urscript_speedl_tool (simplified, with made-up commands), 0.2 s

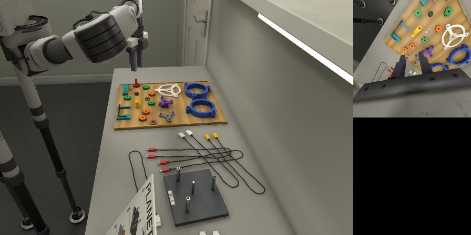R -145 425 920, 0 100 -1, 44 1 90, 33. Base. Camera 641, 1 59 81, 100 -2 0

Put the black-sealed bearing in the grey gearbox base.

speedl(in_tool([0.018, 0.097, 0.150, -0.02, -0.03, 0.67]), a=5)
rq_move(178)
set_base([0.000, 0.000, 0.00])
